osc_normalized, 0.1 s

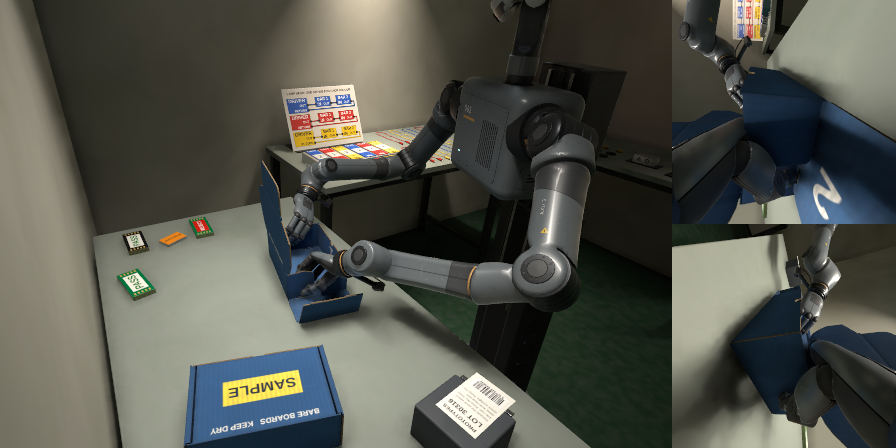R 586 -143 39, 62 19 -76, -11 98 16, 2, tips 12 41 119, 25 58 122, 6 61 122, -14 64 121. L 569 77 22, 70 0 -72, -9 99 -9, 0, tips 17 -34 122, 24 -48 123, 6 -46 124, -12 -46 120. Base. Camera 664 915 644, -18 -87 -46, -98 19 3

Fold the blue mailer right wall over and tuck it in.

[-0.002, 0.000, -0.007, -0.002, -0.005, 0.000, 1.00, -0.003, -0.031, 0.022, 0.003, 0.016, 0.009, 0.000, 0.010, 0.008, 0.000, 0.000, 0.000, 0.000, 0.000, 0.000, 0.000, 0.000, 0.000, 1.00, 0.000, 0.000, 0.000, 0.000, 0.000, 0.000, 0.000, 0.000, 0.000, 0.000, 0.000, 0.000, 0.000, 0.000, 0.000]
